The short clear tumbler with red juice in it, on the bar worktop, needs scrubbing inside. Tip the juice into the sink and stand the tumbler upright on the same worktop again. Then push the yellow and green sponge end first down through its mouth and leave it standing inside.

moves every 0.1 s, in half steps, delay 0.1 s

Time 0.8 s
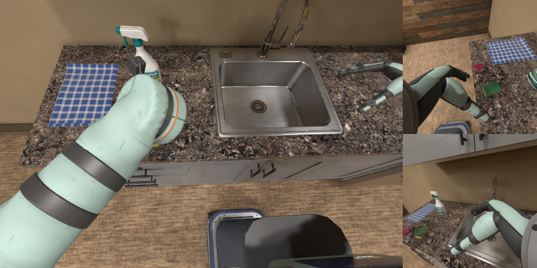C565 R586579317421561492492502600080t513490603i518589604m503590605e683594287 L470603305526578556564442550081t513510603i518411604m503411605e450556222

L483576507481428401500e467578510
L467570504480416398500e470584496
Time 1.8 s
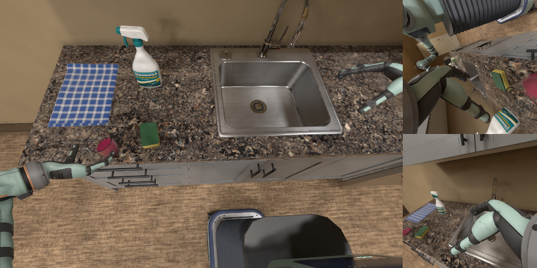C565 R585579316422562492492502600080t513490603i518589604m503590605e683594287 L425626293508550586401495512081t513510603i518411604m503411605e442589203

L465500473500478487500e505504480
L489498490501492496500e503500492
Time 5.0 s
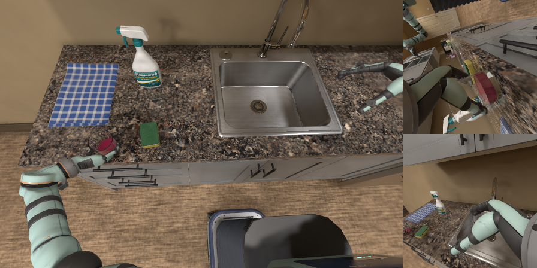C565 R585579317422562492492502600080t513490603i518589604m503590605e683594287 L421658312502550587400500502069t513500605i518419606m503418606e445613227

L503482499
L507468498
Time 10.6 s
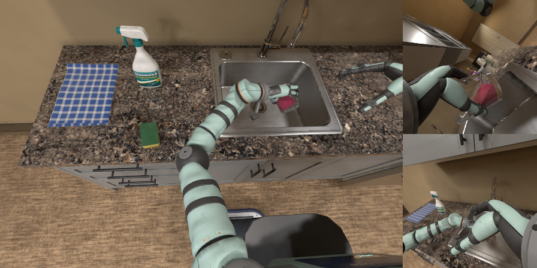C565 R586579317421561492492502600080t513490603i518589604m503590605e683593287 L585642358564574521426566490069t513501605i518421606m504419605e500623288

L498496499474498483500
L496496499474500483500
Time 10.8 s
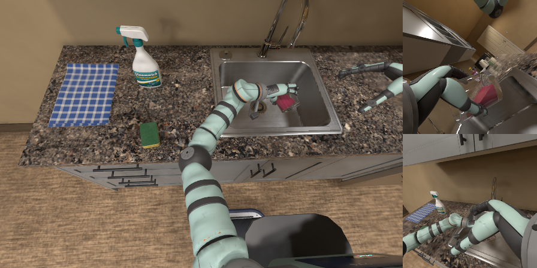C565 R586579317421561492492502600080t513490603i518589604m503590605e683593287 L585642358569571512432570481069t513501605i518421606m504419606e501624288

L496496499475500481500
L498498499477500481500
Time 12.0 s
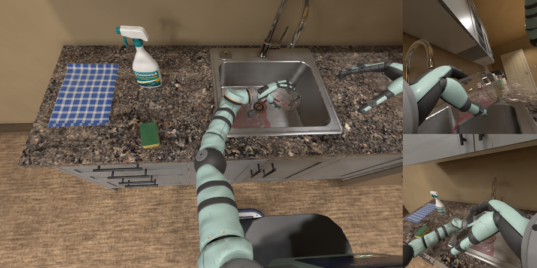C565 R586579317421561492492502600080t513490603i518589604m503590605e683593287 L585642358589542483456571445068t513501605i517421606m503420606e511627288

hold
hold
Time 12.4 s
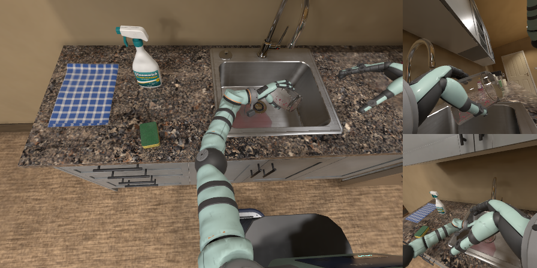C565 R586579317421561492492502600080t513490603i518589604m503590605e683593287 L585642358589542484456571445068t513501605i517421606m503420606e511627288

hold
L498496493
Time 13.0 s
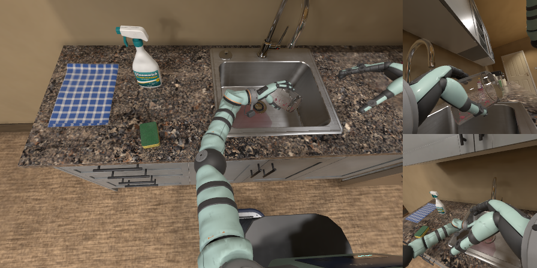C565 R586579317421561492492502600080t513490603i518589604m503590605e683593287 L585642358589542484456571445068t513501605i517421606m503420606e511627287

L498492495511500506500
L496492494518500510500
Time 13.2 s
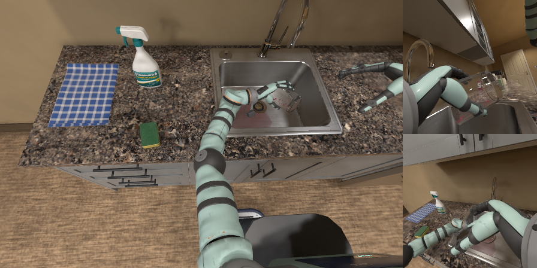C565 R586579317421561492492502600080t513490603i518589604m503590605e683593287 L585642358588546486454573449068t513501605i517421606m503420606e510627287

L492492493524500517500
L492490493529500520500
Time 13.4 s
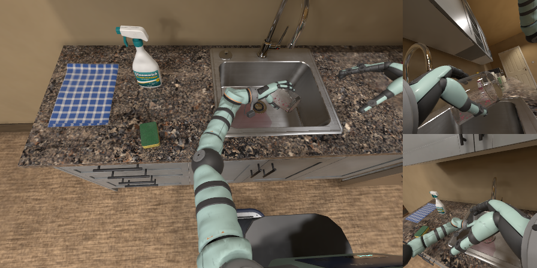C565 R586579317421561492492502600080t513490603i518589604m503590605e683594287 L584642358585552490450574455068t513501605i517421606m503420606e507627287

L490490492531500521500
L486492491531500521500
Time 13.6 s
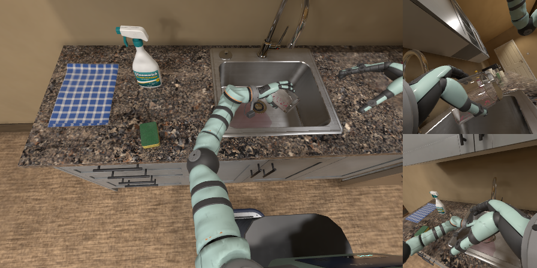C565 R586579317421561492492502600080t513490603i518589604m503590605e683594287 L583642357580560496443574464068t513501605i517421606m503420606e504626287

L483492488531500521500
L470492483531498521500
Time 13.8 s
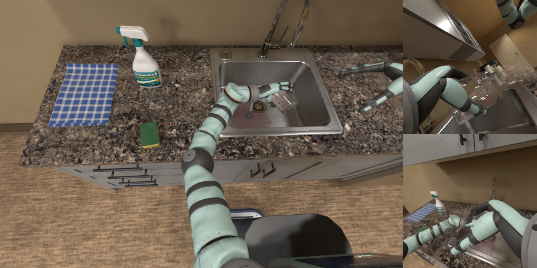C565 R586579317421561492492502600080t513490603i518589604m503590605e683594287 L580642356574567506436572474068t513501605i517421606m503420606e500625286

L454492480531498521500
L434494475528498522500
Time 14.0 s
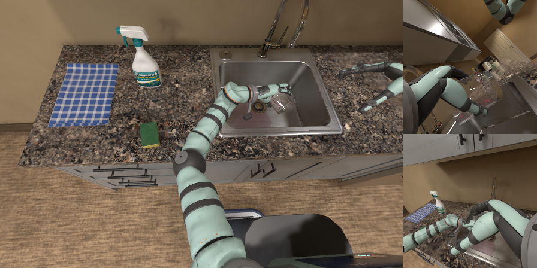C565 R586579317421561492492502600080t513490603i518589604m503590605e683594287 L574642355567572515430569482068t513501605i517421606m503420606e493625284

L421494471528498522500e426494468
L415494469528498522500
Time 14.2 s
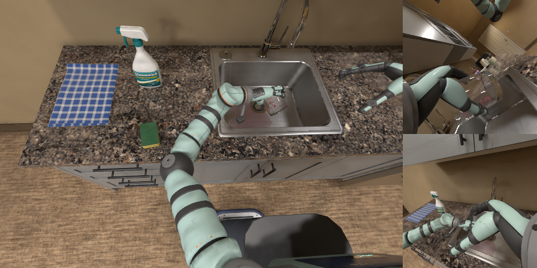C565 R586579317421561492492502600080t513490603i518589604m503590605e683594287 L567642353562575522426565487068t514501605i517421606m503420606e484624281

L415494471528498522500
L417496470528498522500
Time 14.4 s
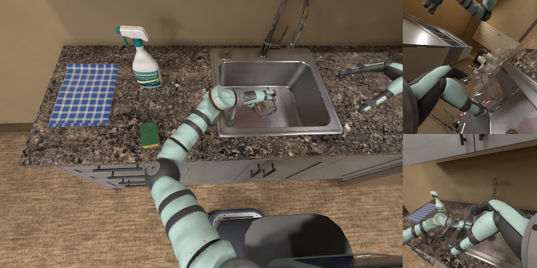C565 R586579317421561492492502600080t513490603i518589604m503590605e683594287 L555642349553578534419558495068t514501605i518421606m503420606e475622276

L417496470530498523500
L415498471530498525500
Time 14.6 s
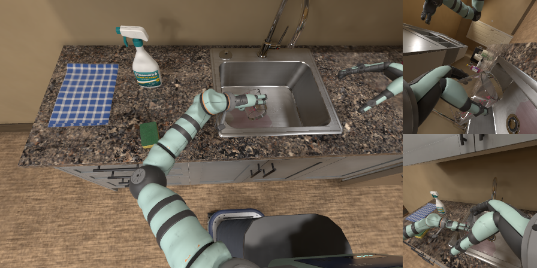C565 R586579317421561492492502600080t513490603i518589604m503590605e683594287 L548642347548578541415553499068t514501605i518421606m503420606e467620270

L415500471528496524500
L415502471528496522500t500473499
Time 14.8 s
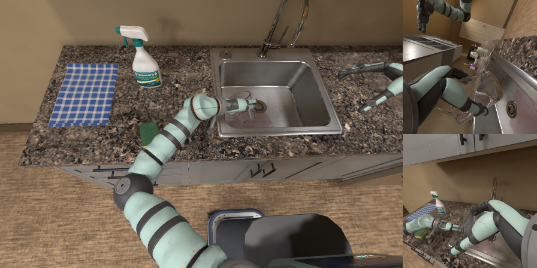C565 R586579317421561492492502600080t513490603i518589604m503590605e683594287 L536642344538576553409542504068t514501605i518421606m503420606e460617264

L415502469528498522500
L417502470528498522500
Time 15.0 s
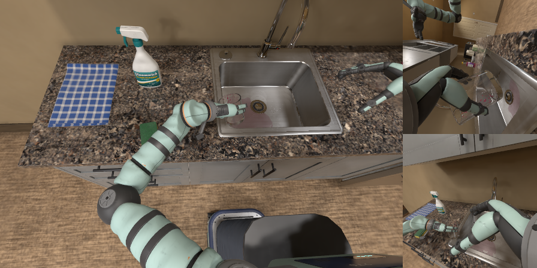C565 R586579317421561492492502600080t513490603i518589604m503590605e683594287 L529643341532574559407536506068t514501605i518421606m503420606e455615257

L419502472528496522500
L419504472530496525500
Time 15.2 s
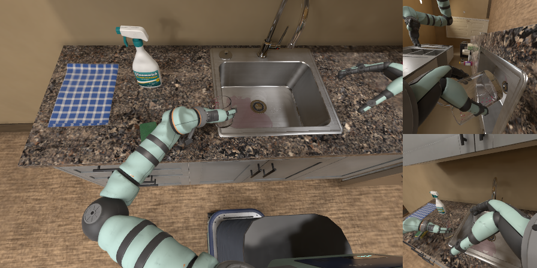C565 R585579317421561492492502600080t513490603i518589604m503590605e683594287 L517643338523568570403524509068t514501605i518421606m503420606e450613249

L419508472530496525500
L421514473528498522500t498473499
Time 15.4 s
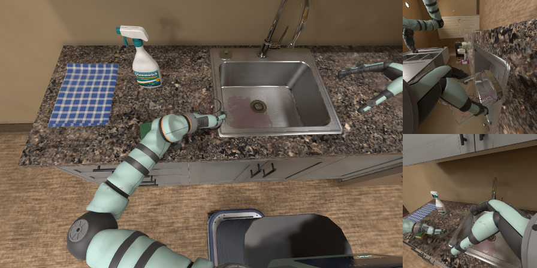C565 R585579317421561492492502600080t513490603i518589604m503590605e683594287 L510644336518563576402516510068t514501605i518421606m503419606e447611242

L424522474526498522500
L439536479521496518500
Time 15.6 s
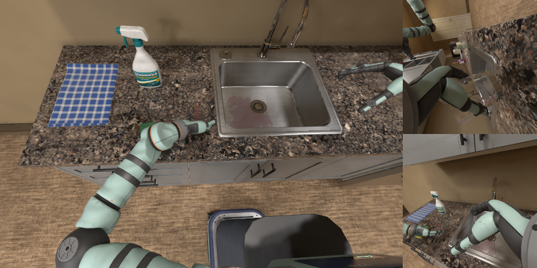C565 R585579317422561492492502600080t513490603i518589604m503590605e683594287 L499648333511554583401505510069t513501605i518421606m503419606e445612235

L457546483515496511500
L476544490508498507500
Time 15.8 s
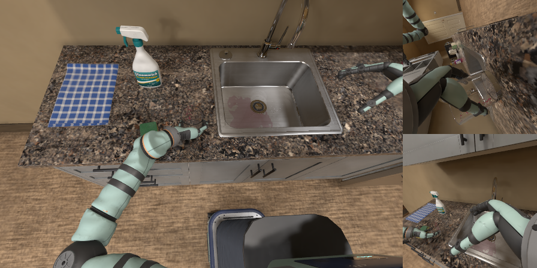C565 R585579316422562492492502600080t513490603i518589604m503590605e683594287 L495652332509551585400502509069t513501605i518421606m503419606e446615230

L493536496503500503500
L499522497
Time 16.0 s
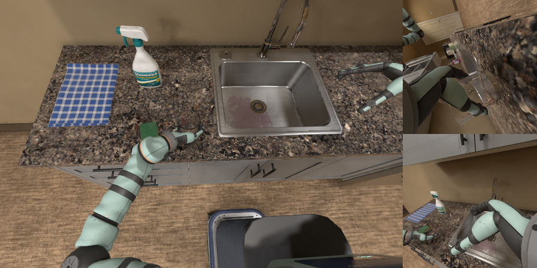C565 R585579317422562492492502600080t513490603i518589604m503590605e683594287 L494657332509550586400501510069t513501605i518421606m503419606e447618229

L501508496
hold
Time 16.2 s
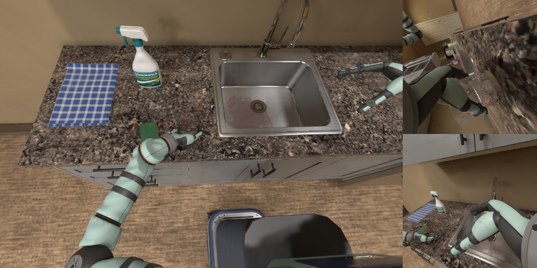C565 R585579317422562492492502600080t513490603i518589604m503590605e683594287 L494658332509550586400501510068t512501605i518421606m503419606e447619229

hold
hold
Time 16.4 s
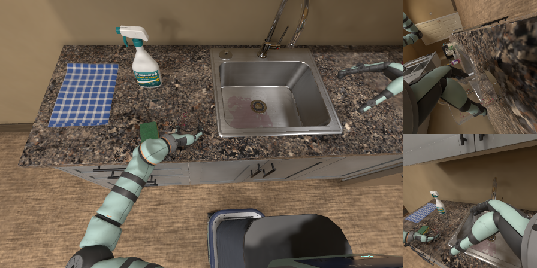C565 R585579316422562492492502600080t513490603i518589604m503590605e683594287 L494658331508550586400501509068t512501605i518421606m503419606e447619229

hold
Lt500480500i499513501m501507500
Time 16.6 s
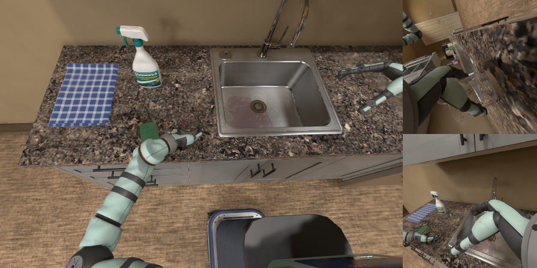C565 R585579317422562492492502600080t513490603i518589604m503590605e683594287 L494658331508550586400501509069t512501605i518421606m503419606e447619229

L503496499t500493501i500504501m500502500
Lt500501500i500499500m500499500
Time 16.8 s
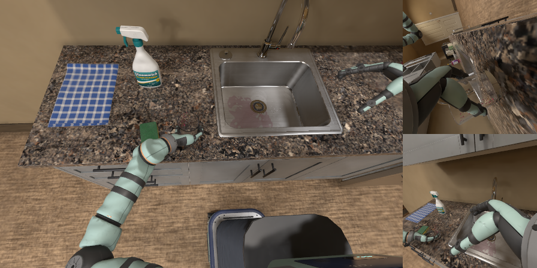C565 R585579317422562492492502600080t513490603i518589604m503590605e683594287 L494658332508550586400501509070t512502605i518420606m503419606e447619229

L501494496t500501500i500499500m500499500
L502488488t500501500i500498500m500498500
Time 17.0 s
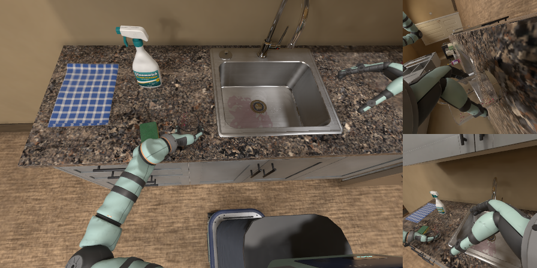C565 R585579317422562492492502600080t513490603i518589604m503590605e683594287 L494658331508550586400501509073t512504605i518419606m503418606e447619229

L500478477t500501500i500498500m500497500
L495464460500498500500t500505499i500495499m500494500
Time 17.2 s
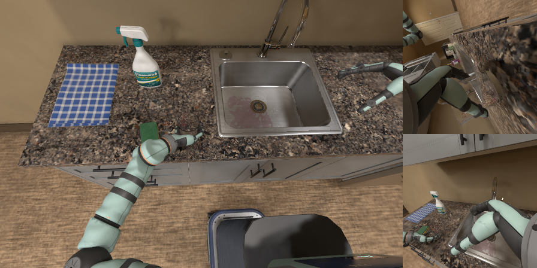C565 R585579317422562492492502600080t513490603i518589604m503590605e683594287 L494655328508550586400501509075t512504605i518417606m503416606e446617227

L488450447497498501500t500506499i500494499
L476440445494496500500m500496500e481438451
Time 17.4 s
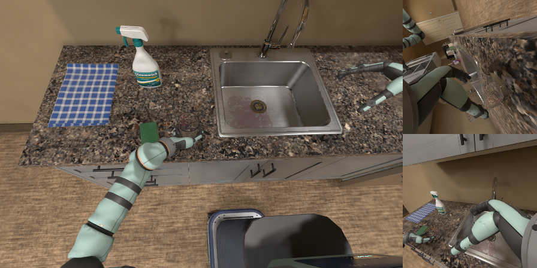C565 R585579317422562492492502600080t513490603i518589604m503590605e683594287 L492651324507551586400500508081t512508604i518414605m503412606e444611222

L463434454490492499500t500501500i500499500m500500499e485430452
L448436465482486498500t500501500i500499500m500500499e489420464
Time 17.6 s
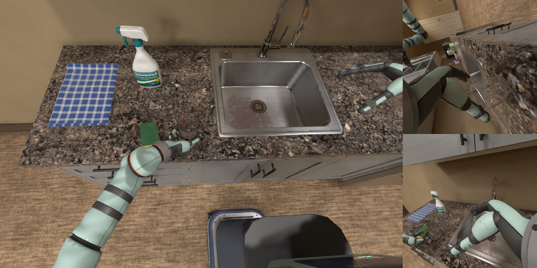C565 R585579316422561492492502600080t513490603i518589604m503590605e683594287 L488644318505554584400501505081t512510604i518413605m503411606e442603216

L435446474475482498500t500498500i500501500m500502499e493416472
L427470479473480499500m500501500e500434481
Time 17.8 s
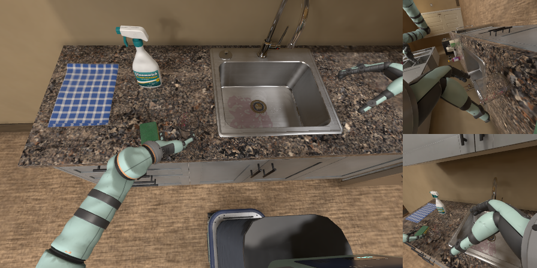C565 R585579317422561492492502600080t513490603i518589604m503590605e683594287 L479638314498564577400502496081t512508604i518415605m503413605e441593213

L424496480473478499500t500498500i500501500m500502500
L424520482473478499500t500499501
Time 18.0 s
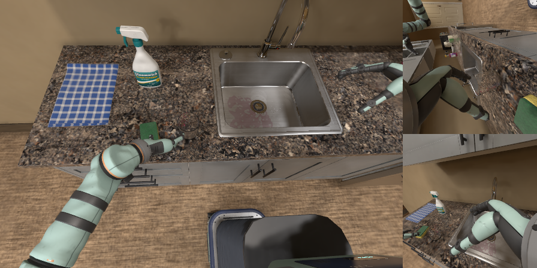C565 R586579317421561492492502600080t513490603i518589604m503590605e683593287 L472638313494570571400502490080t512507604i518417606m503413605e441588212

L430536482475480498500
L450532487481486500500
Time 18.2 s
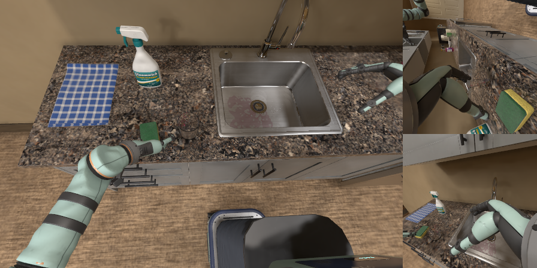C565 R585579316422561492492502600080t513490603i518589604m503590605e683593287 L464643311490577564402501483079t512507604i518418606m503414605e441587212

L469524492489492501500
L485510495496496501500
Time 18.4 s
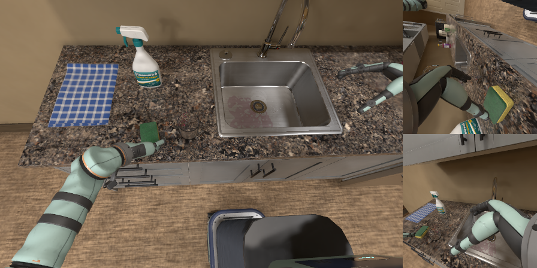C565 R585579317422562492492502600080t513490603i518589604m503590605e683593287 L460646310488580559402501479078t512507604i518418606m503414605e441587212

hold
hold
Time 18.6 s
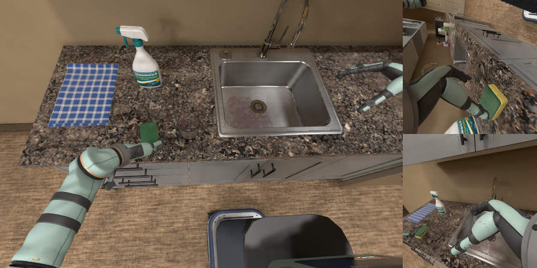C565 R585579317422562492492502600080t513490603i518589604m503590605e683593287 L460647310488580559402500479078t512507604i518418606m503414605e441587213

L503496497
hold
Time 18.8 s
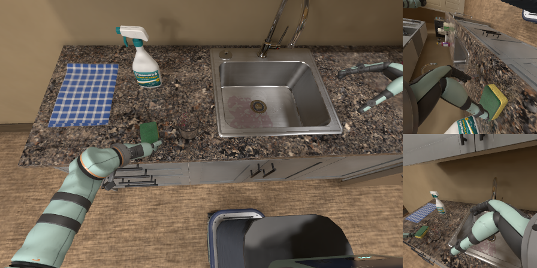C565 R585579316422562492492502600080t513490603i518589604m503590605e683593287 L460646310488580559402500479078t512507604i518418606m503414605e441587212

hold
L504496499
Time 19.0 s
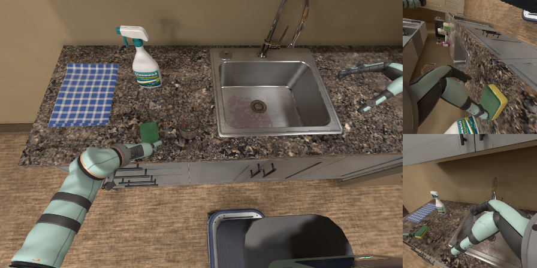C565 R585579317422562492492502600080t513490603i518589604m503590605e683593287 L460647310487580559402500479078t512507604i518418606m503414605e441587212

hold
L504496499
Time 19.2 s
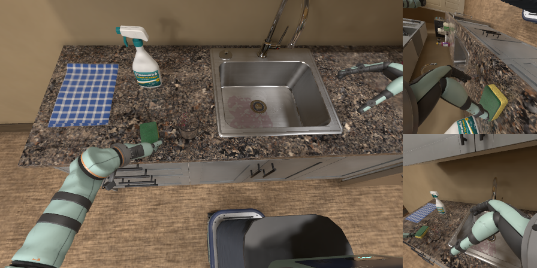C565 R585579317422562492492502600080t513490603i518589604m503590605e683593287 L460647310487580559402500479078t512507604i518418606m503414605e441587213

hold
hold
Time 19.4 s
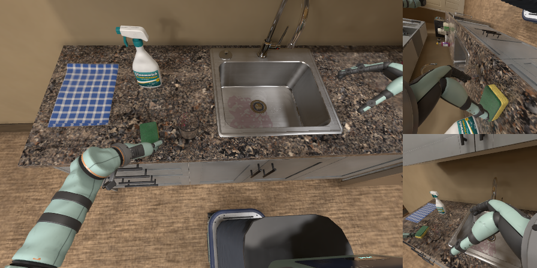C565 R585579317422562492492502600080t513490603i518589604m503590605e683593287 L460647310487580559402500479078t512507604i518418606m503414605e441587213

hold
L502504501
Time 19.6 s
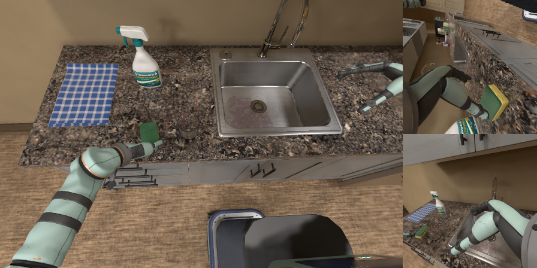C565 R585579317422562492492502600080t513490603i518589604m503590605e683593287 L460647310488580559402500479078t512507604i518418606m503414605e441587213

L500516506
L497530514
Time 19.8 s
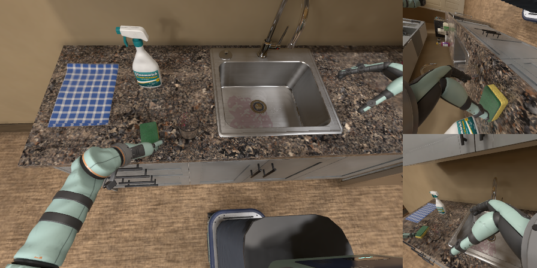C565 R585579316422562492492502600080t513490603i518589604m503590605e683593287 L460650311487580559402500479078t512507604i518418606m503414605e441588214

L497542520500498500500
L496546524
